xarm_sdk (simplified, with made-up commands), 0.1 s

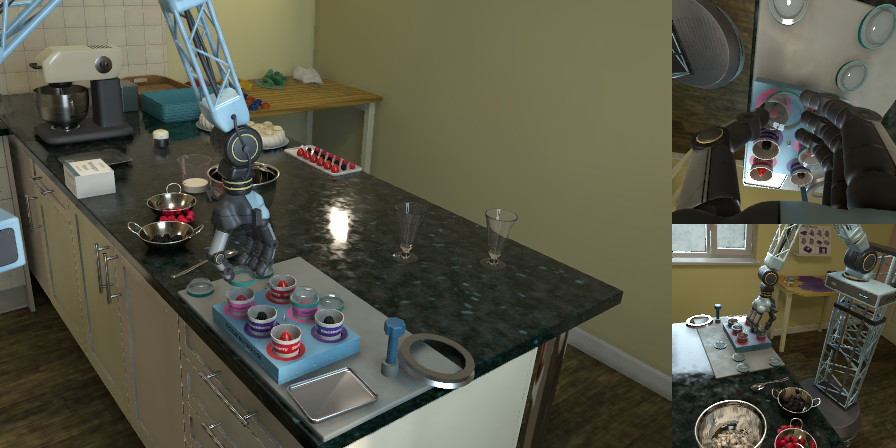R 613 -127 139, 3 -1 -100, 100 -9 3, 41, tips 0 -32 175, 30 29 177, 0 33 178, -30 28 177. Camera -228 -998 782, 73 55 -41, 62 -79 5
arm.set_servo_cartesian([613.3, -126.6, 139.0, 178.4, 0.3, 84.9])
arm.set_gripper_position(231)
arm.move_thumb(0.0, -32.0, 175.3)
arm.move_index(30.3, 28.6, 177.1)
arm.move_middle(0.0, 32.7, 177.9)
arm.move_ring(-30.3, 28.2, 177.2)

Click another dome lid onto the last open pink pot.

arm.set_servo_cartesian([593.0, -145.4, 133.9, 177.9, 0.5, 84.9])
arm.set_gripper_position(147)
arm.move_thumb(0.0, -29.1, 174.9)
arm.move_index(30.3, 28.7, 176.9)
arm.move_middle(0.0, 27.5, 176.9)
arm.move_ring(-30.3, 28.3, 177.1)
